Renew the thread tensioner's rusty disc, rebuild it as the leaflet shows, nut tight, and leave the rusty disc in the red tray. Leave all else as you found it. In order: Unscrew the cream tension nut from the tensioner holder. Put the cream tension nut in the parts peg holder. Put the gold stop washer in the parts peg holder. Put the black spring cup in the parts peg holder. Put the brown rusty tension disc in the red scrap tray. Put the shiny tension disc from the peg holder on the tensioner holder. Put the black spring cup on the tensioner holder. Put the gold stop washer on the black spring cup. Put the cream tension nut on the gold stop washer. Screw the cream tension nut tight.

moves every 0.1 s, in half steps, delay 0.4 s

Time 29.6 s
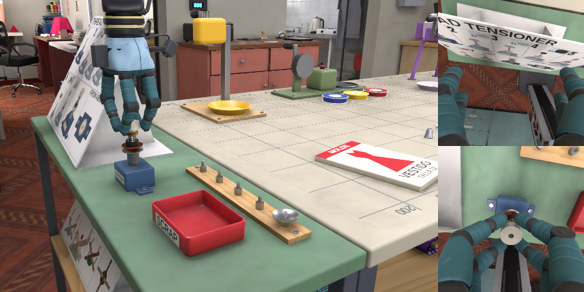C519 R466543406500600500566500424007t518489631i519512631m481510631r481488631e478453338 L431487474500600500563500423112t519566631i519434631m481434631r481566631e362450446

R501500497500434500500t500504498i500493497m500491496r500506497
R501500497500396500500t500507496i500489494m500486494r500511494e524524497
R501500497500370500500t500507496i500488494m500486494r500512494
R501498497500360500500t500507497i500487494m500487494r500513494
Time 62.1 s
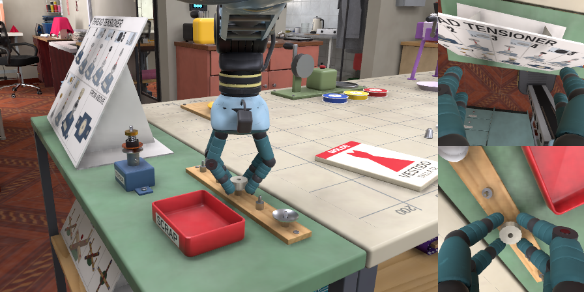C519 R509561391500600500400500496019t519482631i519517631m481517631r481483631e502486317 L431487474500600500563500423112t519566631i519434631m481434631r481566631e362450446

R497484499
R497466499
R497448499
R488436502
R470432512
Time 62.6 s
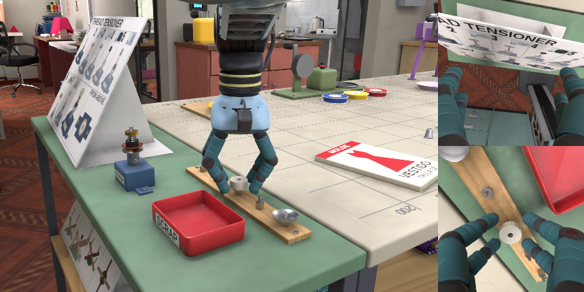C519 R509561391500600500400500496028t519478631i519522631m481522631r481478631e502486317 L431487474500600500563500423112t519566631i519434631m481434631r481566631e362450446

R444434522e490468522
R421436534e484464536
R402438542e479462547
R391440547
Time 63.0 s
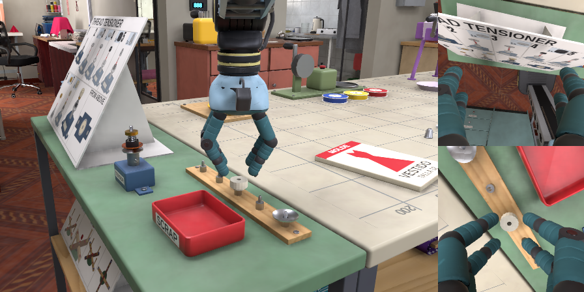C519 R508553391500600500400500496028t519478631i519522631m481522631r481478631e502484316 L431487474500600500563500423112t519566631i519434631m481434631r481566631e362450446

R386446549
R382458550
R384470550
R389484548e461490569
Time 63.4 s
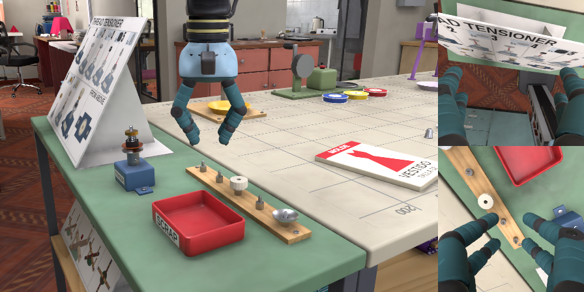C519 R496542397501600500400501496027t519478631i519522631m481522631r481478631e500478320 L431487474500600500564500423112t519566631i519434631m481434631r481566631e362450446

R410502539e464496560
R435522527
R461540515
R480552504
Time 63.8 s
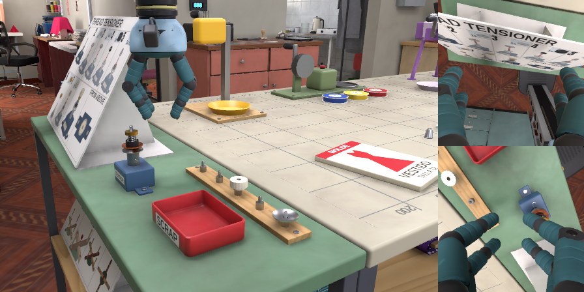C519 R477536406501600500400501496027t519478631i519522631m481522631r481478631e495474330 L431487474500600500563500423112t519566631i519434631m481434631r481566631e362450446

R494550500
R497536499
R499520496
hold
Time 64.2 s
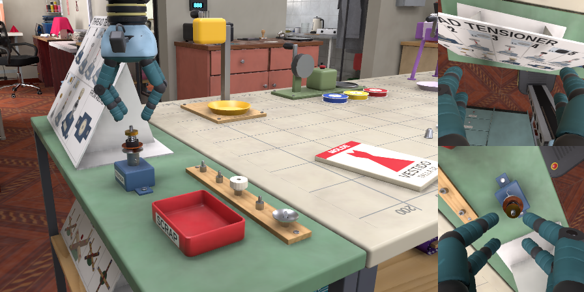C519 R466539410501600500400501496027t519478631i519522631m481522631r481478631e490474338 L431487474500600500564500423112t519566631i519434631m481434631r481566631e362450446

hold
hold
hold
R499500498t500505500i500495500m500495500r500505500
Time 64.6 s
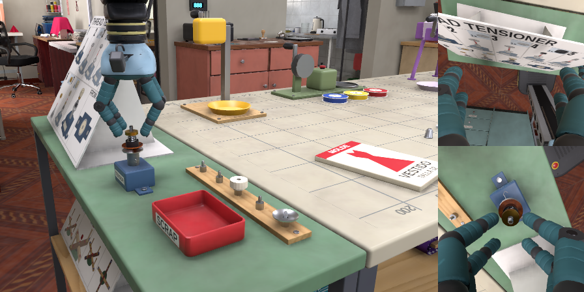C519 R466545411500600500400500496027t519478631i519522631m481522631r481478631e490477339 L431487474500600500563500423112t519566631i519434631m481434631r481566631e362450446

hold
Rt500505500i500495500m500495500r500505500
Rt500505500i500495500m500495500r500505500
Rt500505500i500495500m500495500r500505500
Rt500500499i500500499m500495500r500505500
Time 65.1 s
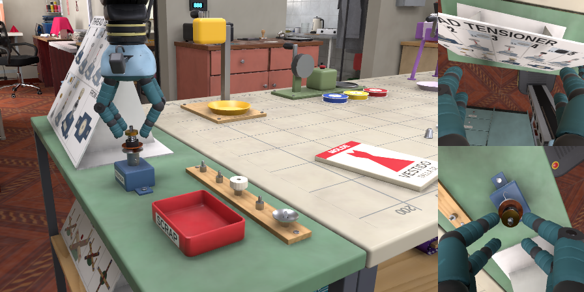C519 R466546411500600500400500496023t519480631i519520631m481520631r481480631e491478339 L431487474500600500564500423112t519566631i519434631m481434631r481566631e362450446

Rt500499499i500500499m500495500r500505500
Rm500495500r500505500
Rm500495500r500505500
Rm500495500r500505500
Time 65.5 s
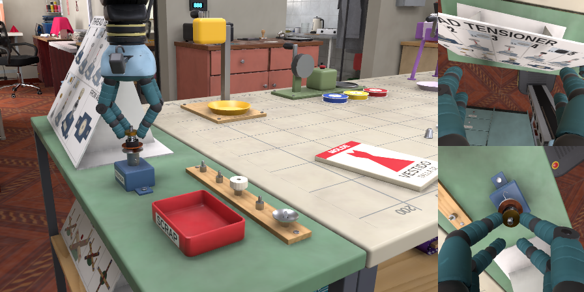C519 R466546411500600500400500496017t519484632i519517632m481514631r481486631e491478339 L431487474500600500563500423112t519566631i519434631m481434631r481566631e362450446

Rm500495500r500505500
Rt500502500i500497499m500498499r500503499
Rt500505498i500492497m500493496r500507496
hold
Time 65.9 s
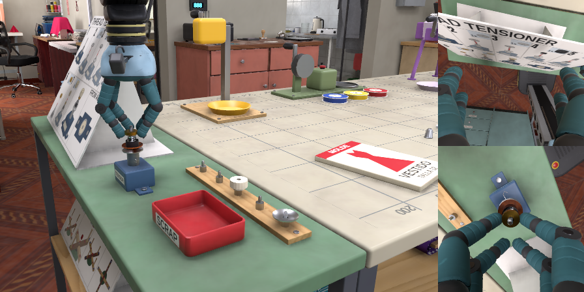C519 R466546411500600500400500496019t519483631i519517631m481509631r481492631e491478339 L431487474500600500563500423112t519566631i519434631m481434631r481566631e362450446

R499494498t500505499i500492498m500493497r500507497
R499486496t500505499i500492498r500507497
R499472496
R501452496
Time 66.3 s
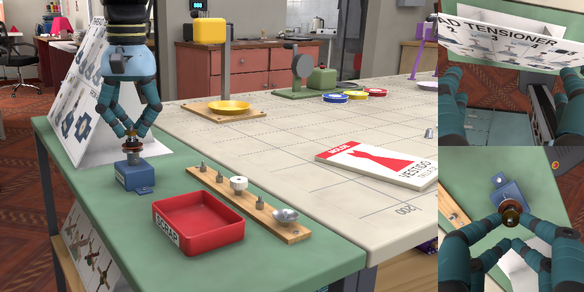C519 R466546411500600500400500496016t519484630i519516630m481506631r481494631e491478339 L431487474500600500564500423112t519566631i519434631m481434631r481566631e362450446

R508444499e495474497
R523446505
R548466512
R580488521
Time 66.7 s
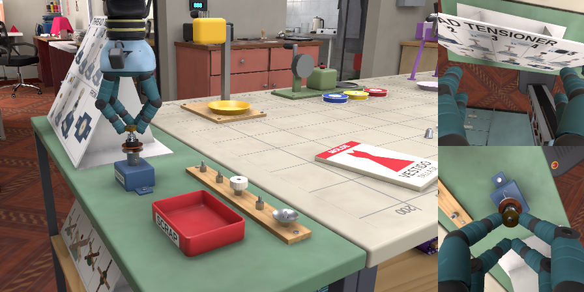C519 R466543411500600500400500496015t519484631i519516631m481506630r481494630e491477339 L431487474500600500563500423112t519566631i519434631m481434631r481566631e362450446

R601516528
R612544529
R606570529e493548523
R591590523e490556528
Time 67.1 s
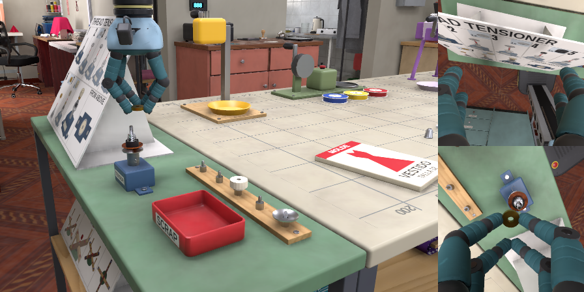C519 R471535412500600500400500496015t519484631i519516631m481506630r481494630e490474338 L431487474500600500563500423112t519566631i519434631m481434631r481566631e362450446

R566594517e488552527
R540588508
R520570502
R508546498
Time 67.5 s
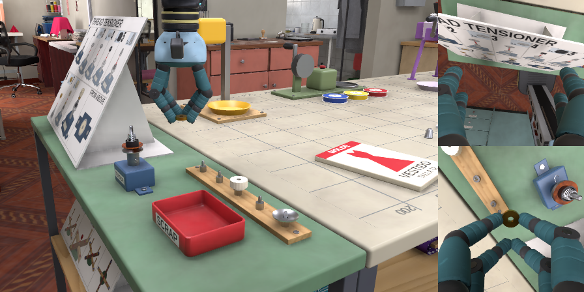C519 R488543417499600500400499496015t519484631i519516631m481506630r481494630e490479340 L431487474500600500563500423112t519566631i519434631m481434631r481566631e362450446

R501526497
hold
hold
hold
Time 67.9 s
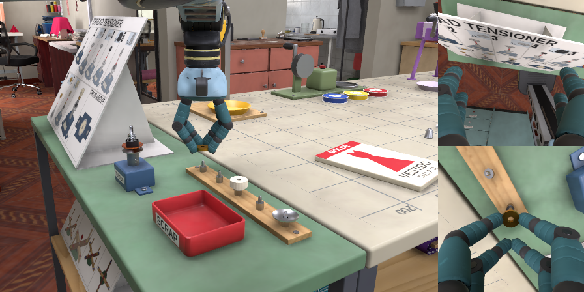C519 R495556419500600500400500496015t519484631i519516631m481506630r481494630e488487344 L431487474500600500564500423112t519566631i519434631m481434631r481566631e362450446

hold
R499504496
R499506496
R499512496
R499514496
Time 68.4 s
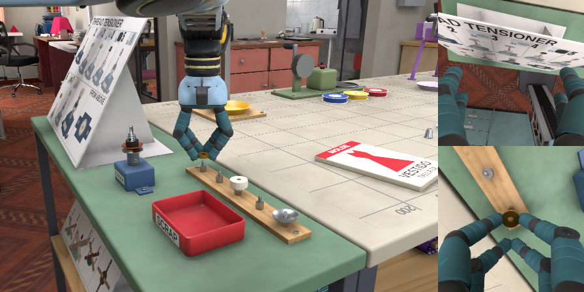C519 R495559419500600500400500496015t519484631i519516631m481506630r481494630e488489344 L431487474500600500564500423112t519566631i519434631m481434631r481566631e362450446

R499516496
R499514496
R499510496
hold
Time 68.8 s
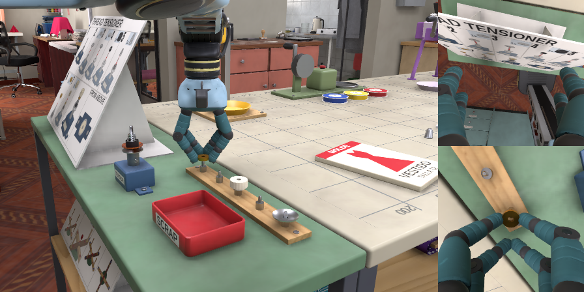C519 R495560419500600500400500496015t519484631i519516631m481506630r481494630e488489344 L431487474500600500563500423112t519566631i519434631m481434631r481566631e362450446

hold
hold
hold
Rt500502500i500496499m500496499r500503499
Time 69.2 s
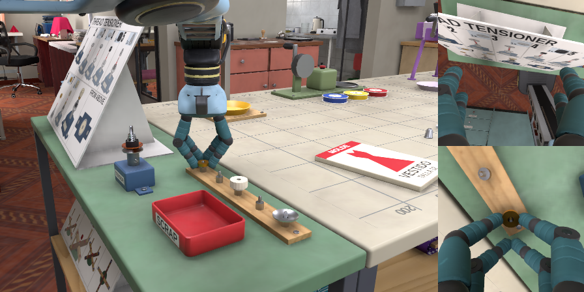C519 R495562419500600500400500496015t519484631i519516631m481506630r481494630e488491344 L431487474500600500563500423112t519566631i519434631m481434631r481566631e362450446

Rt500501500i500501500m500501500r500500501
Rt500498500i500502500m500502500r500498500
Rt500496500i500504500m500504500r500496500
Rt500492500i500507500m500512500r500487500
Rt500495500i500505500m500512500
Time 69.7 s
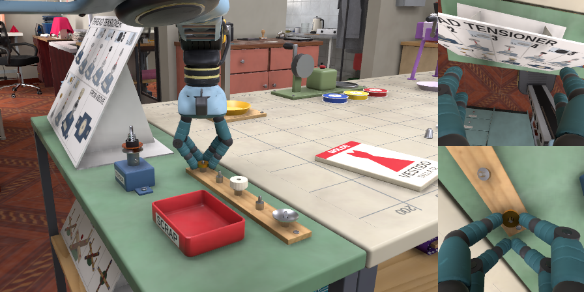C519 R495563419500600500400500496016t519484631i519516631m481507631r481494631e488491344 L431487474500600500563500423112t519566631i519434631m481434631r481566631e362450446

Rt500499500i500501500r500490500
Rm500505500
R499492498
R499482498
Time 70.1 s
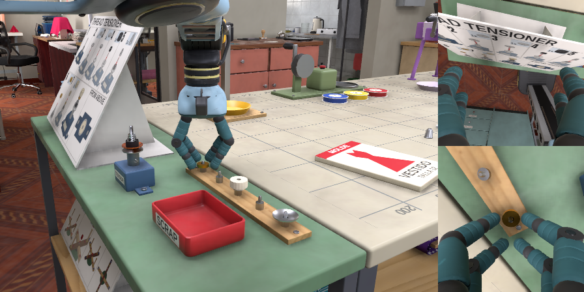C519 R495563419500600500400500496027t519478631i519521631m481514631r481486631e488491344 L431487474500600500563500423112t519566631i519434631m481434631r481566631e362450446

R499466498500502500500
R499448496500506500500
R494430494500510500500
R480416490500512500500e503454491
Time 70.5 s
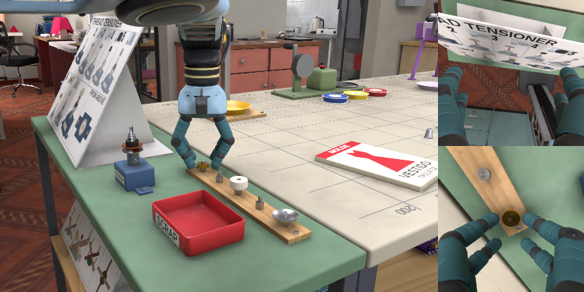C519 R495562419500600500400500496027t519479631i519521631m481521631r481480631e488491344 L431487474500600500563500423112t519566631i519434631m481434631r481566631e362450446

R462408485500514500500e504446486
R436406476500516500500e505442482
R414416469500518500500e505446477
R395434462498518501500e502452480
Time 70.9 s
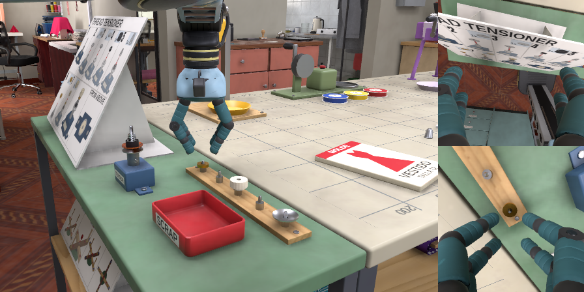C519 R494554419500600500400500500026t519479631i519521631m481521631r481479631e489487343 L431487474500600500563500423112t519566631i519434631m481434631r481566631e362450446

R393458461499518503500e501466485
R405484465499518503500e498478494
R428512473499518503500
R455542483499516503500
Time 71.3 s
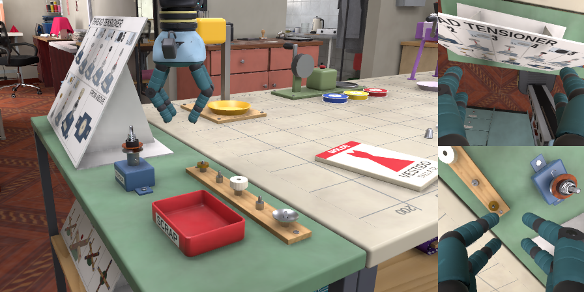C519 R484539416501600501400501509026t519479631i519521631m481521631r481479631e490478340 L431487474500600500563500423112t519566631i519434631m481434631r481566631e362450446

R475560489499514503500
R489566493501510502500
R497556497500506500500
R499538496
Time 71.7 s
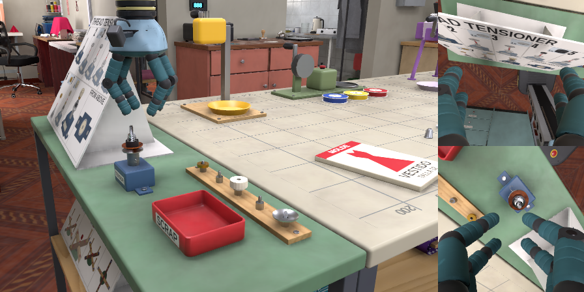C519 R469537411501600500402501519026t519479631i519521631m481521631r481479631e490473337 L431487474500600500563500423112t519566631i519434631m481434631r481566631e362450446

R499522496
hold
hold
hold
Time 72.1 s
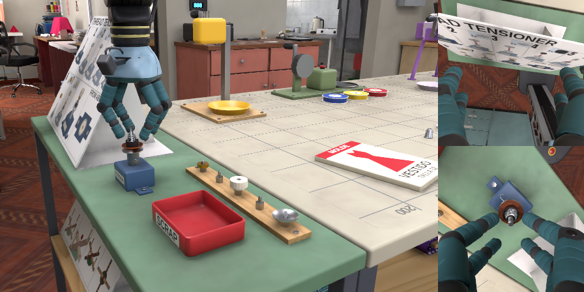C519 R467547410500600500403500524026t519479631i519521631m481521631r481479631e491477339 L431487474500600500563500423112t519566631i519434631m481434631r481566631e362450446

hold
Rt500504500i500497500m500497500r500504500
Rt500505500i500495500m500495500r500505500
Rt499500500i500498500r500505500
Rt500498500i500501500m500495500r500505500
Rm500495500r500505500
Rm500495500r500505500
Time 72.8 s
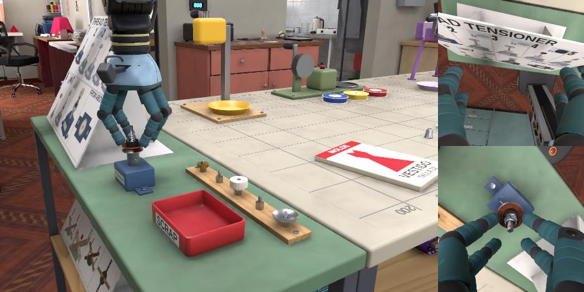C519 R467549410500600500403501524025t519479631i519521631m481520631r481480631e491479339 L431487474500600500563500423112t519566631i519434631m481434631r481566631e362450446

R501500497m500495500r500505500
Rm500495500r500505500
Rm500495500r500505500
Rm500495500r500505500
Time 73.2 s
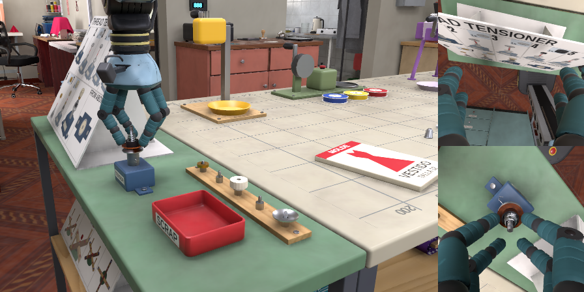C519 R467549410500600500403501524025t519479631i519520631m481515631r481486631e491479339 L431487474500600500564500423112t519566631i519434631m481434631r481566631e362450446

Rm500495500r500504500
Rt500504499i500495499m500496498r500504498
Rt500507498i500491497m500493496r500507496
Rt500506498
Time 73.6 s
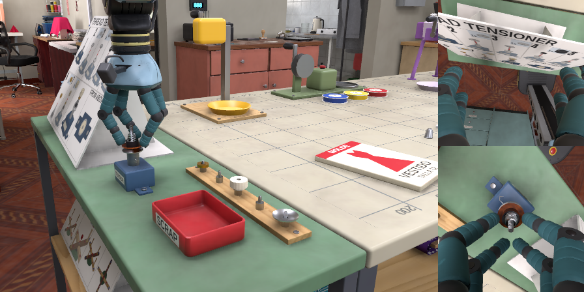C519 R467549410500600500403500524026t519479631i519521631m481509631r481492631e491479339 L431487474500600500563500423112t519566631i519434631m481434631r481566631e362450446

Rt500505499i500492498m500493497r500508497
hold
Ri500495499
Ri500494499m500492497
Rt500504499
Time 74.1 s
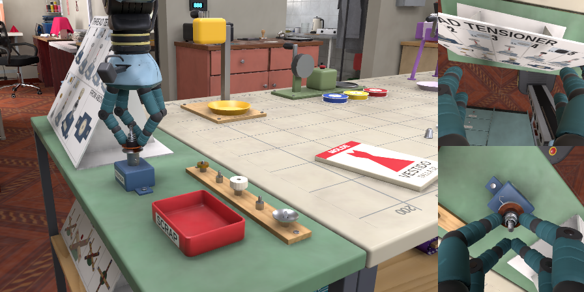C519 R467549410500600500403500524017t519483630i519516630m481506630r481494631e491479339 L431487474500600500563500423112t519566631i519434631m481434631r481566631e362450446

R499500498
R499498498
R499496498
R499488498
R499476496
R499456496i500493497r500509496e497478497
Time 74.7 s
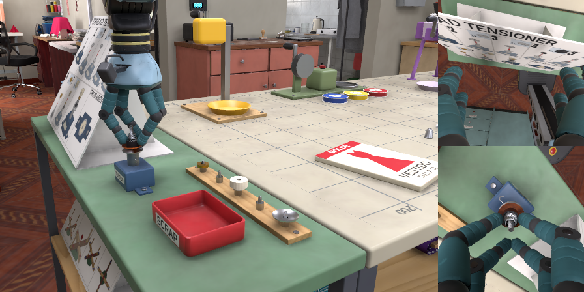C519 R467549410500600500403500524017t519483630i519516630m481506631r481494631e491479339 L431487474500600500564500423112t519566631i519434631m481434631r481566631e362450446

R501442496500502500500e494468496
R505434496500506500500
R518438496500512500500
R542456493500516500500
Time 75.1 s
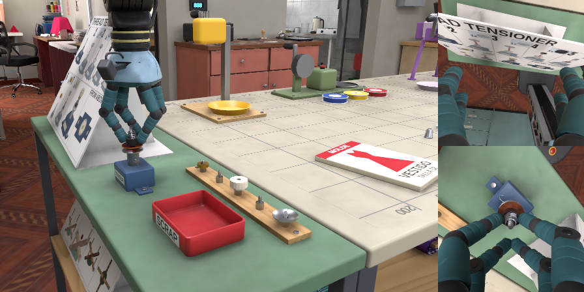C519 R467547411500600500403500524017t519484630i519516631m481506631r481494631e491478339 L431487474500600500563500423112t519566631i519434631m481434631r481566631e362450446

R570480490500518500500
R599502487500520500500
R617522486500520500500
R623542484500522500500
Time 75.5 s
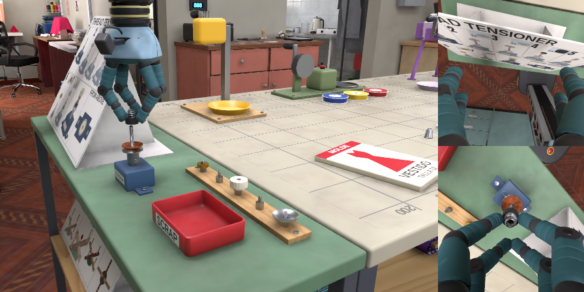C519 R468538410501600500404501527016t519483631i519516630m481506631r481495631e490473337 L431487474500600500564500423112t519566631i519434631m481434631r481566631e362450446

R618560483500522500500e517536486
R606574485501520497500e513540489
R590580486501518497500e508538499
R560576489501514497500e506540504
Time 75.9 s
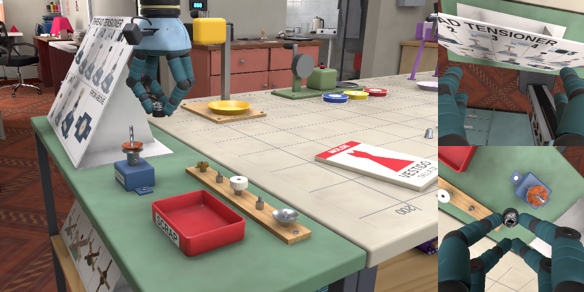C519 R480536409500600500407500536016t519483631i519516630m481506631r481495631e493474333 L431487474500600500564500423112t519566631i519434631m481434631r481566631e362450446

R534564493e502534506
R513546496
R503528497
R499512498
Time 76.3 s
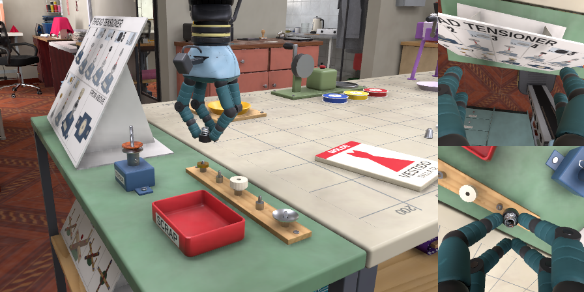C519 R500547407500600500412500548016t519483631i519516630m481506631r481495631e496480331 L431487474500600500563500423112t519566631i519434631m481434631r481566631e362450446

hold
hold
hold
R497502499
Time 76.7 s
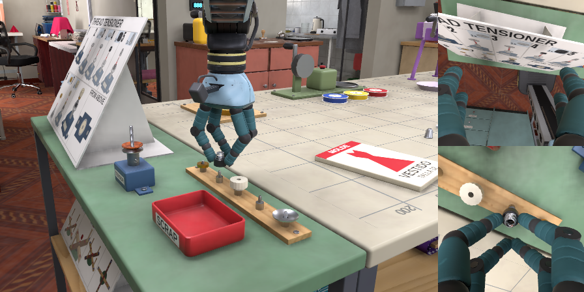C519 R505556407500600500414500551016t519483631i519516630m481506631r481495631e496484332 L431487474500600500564500423112t519566631i519434631m481434631r481566631e362450446

R497506499
R497510499
R499514498
R499516498
R499516498
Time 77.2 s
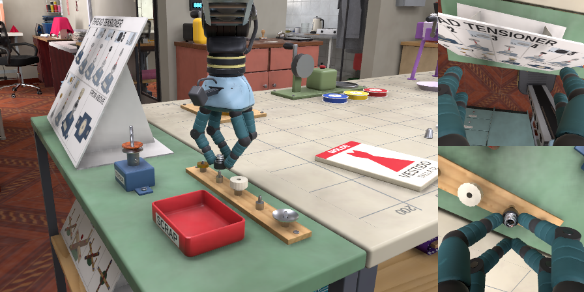C519 R504557407500600500414500551016t519483631i519516630m481506631r481495631e496485332 L431487474500600500564500423112t519566631i519434631m481434631r481566631e362450446

hold
hold
hold
R499500496
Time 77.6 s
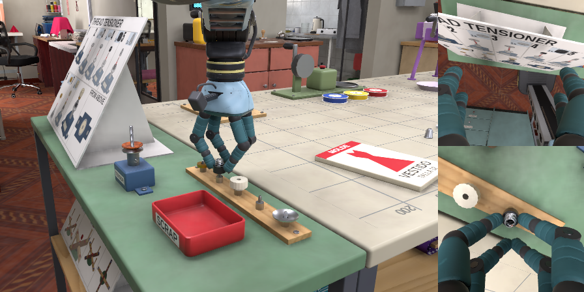C519 R504559407500600500414500551016t519483631i519516630m481506631r481495631e496486332 L431487474500600500563500423112t519566631i519434631m481434631r481566631e362450446

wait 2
Rt500502499i500497499m500496498r500504498
Rt500501500i500501500m500501500r500501500
Rt500498500i500502500m500502500r500498500
Rt500496500i500504500m500504500r500496500
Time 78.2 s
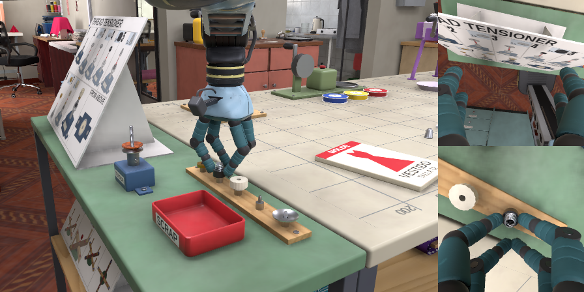C519 R504560407500600500414500551016t519483631i519516630m481506631r481495631e496487332 L431487474500600500563500423112t519566631i519434631m481434631r481566631e362450446

Rt500492500i500507500m500512500r500487500
Rt500494501m500513500r500486500
Rt500499501i500501501m500510500
hold
R499494498
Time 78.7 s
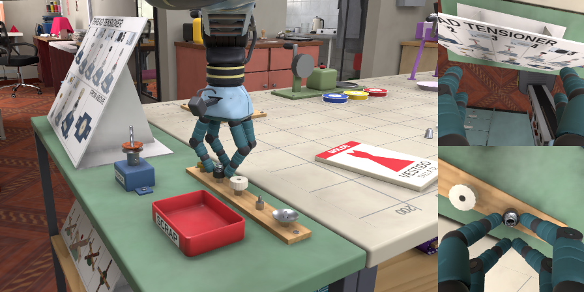C519 R504560407500600500414500551021t519481631i519518630m481509631r481493631e496487332 L431487474500600500563500423112t519566631i519434631m481434631r481566631e362450446

R499486498i500499500
R499470496
R495454497500502500500
R485442499500504500500
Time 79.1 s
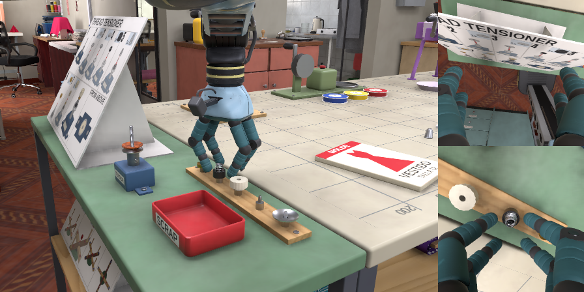C519 R504560407500600500414500551029t519477632i519522631m481521631r481480631e496487332 L431487474500600500563500423112t519566631i519434631m481434631r481566631e362450446

R468440500500506500500
R462448500500506500500e496470499
R462462500500506500500e495476504
R473476500e495484504
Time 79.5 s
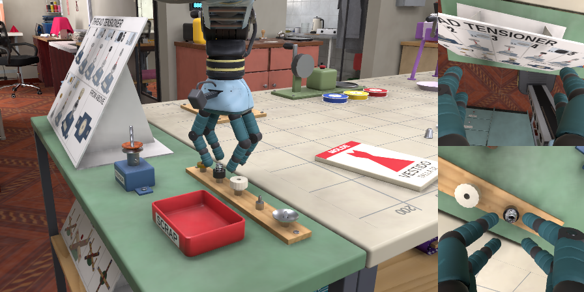C519 R504557407501600500414500551027t519478632i519521631m481521631r481479631e496485332 L431487474500600500563500423112t519566631i519434631m481434631r481566631e362450446

Re496494508
R493494498501502502500
hold
hold
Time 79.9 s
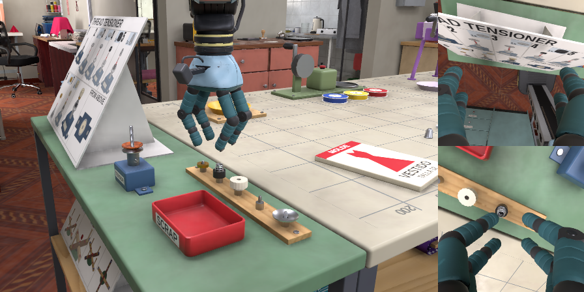C519 R499548407501600500416501554027t519478632i519521631m481521631r481479631e496480331 L431487474500600500563500423112t519566631i519434631m481434631r481566631e362450446

R499498498500500500500
hold
R499500498
hold
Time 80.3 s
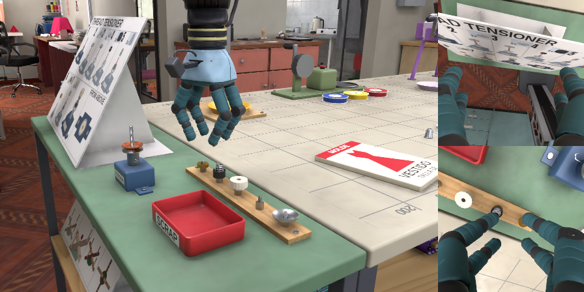C519 R497547407500600500416500555027t519478632i519521631m481521631r481479631e496479331 L431487474500600500563500423112t519566631i519434631m481434631r481566631e362450446

hold
Rt500498501i500503501m500502501r500497501
Rt500488503i500513503m500513503r500487503
Rt500472503i500529503m500529503r500471503
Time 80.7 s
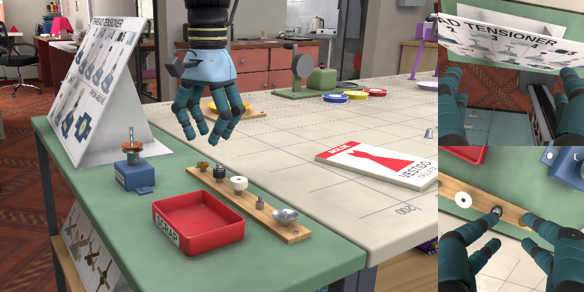C519 R497547407500600500417500555027t519478632i519521631m481521631r481479631e496479331 L431487474500600500563500423112t519566631i519434631m481434631r481566631e362450446

Rt500464500i500538500m500538500r500462500
Rt500469496i500534497m500534497r500467497
Rm500521496r500479496
hold
hold
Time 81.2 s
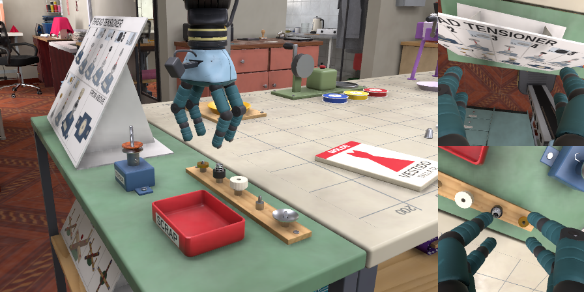C519 R497547407500600500416500555051t519465635i519532634m481533634r481467634e496479331 L431487474500600500563500423112t519566631i519434631m481434631r481566631e362450446

Rt500499500
R495496497t500512500i500488500m500489500r500511500
R485490499i500488500
R464482499500502500500t500511500i500489500m500489500r500511500
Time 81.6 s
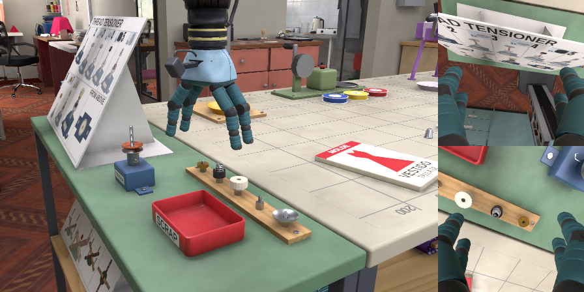C519 R497547407500600500417500555112t519435631i519565631m481564632r481436632e496479331 L431487474500600500563500423112t519566631i519434631m481434631r481566631e362450446

R437472501500508500500t500511499i500490499m500490499r500510499
R411470503500512500500t500512496i500489500m500490500r500510500
R391472506500514500500t500512491i500489495m500489496r500511496e481474521
R388482504500514500500t500517483i500488489m500489489r500511489e479478526
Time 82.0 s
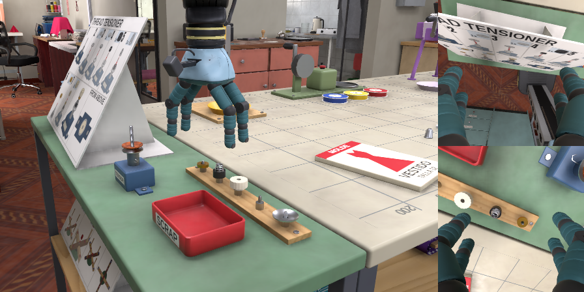C519 R496546407500600500416500555094t519446631i519556632m481556632r481444632e496479331 L431487474500600500563500423112t519566631i519434631m481434631r481566631e362450446

R398494503500514500500t500514484i500483482m500485484r500515484e479484528
R425516503501514502500t500510489i500486484m500485484r500515484e485502526
R454542500501514502500i500490489m500489488r500511488e492516521
R479562498501514502500t500503499i500499500m500498499r500502499e497526516
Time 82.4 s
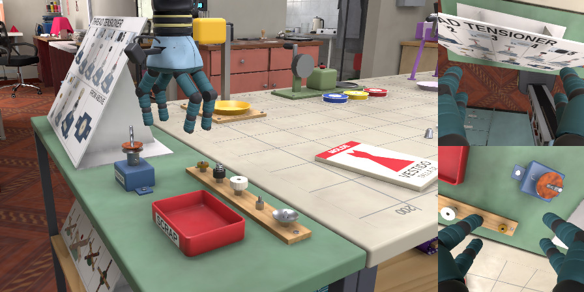C519 R482542408501600500420501560067t519460625i519544629m481544630r481456630e494476333 L431487474500600500564500423112t519566631i519434631m481434631r481566631e362450446

R492568496501512502500t500508496i500489497m500489497r500511497
R497558497501510502500t500502499i500497498m500497498r500503498
R499538496t500505497i500489493m500489493r500511493
R499520496500502500500t500495502i500504499m500503498r500497498
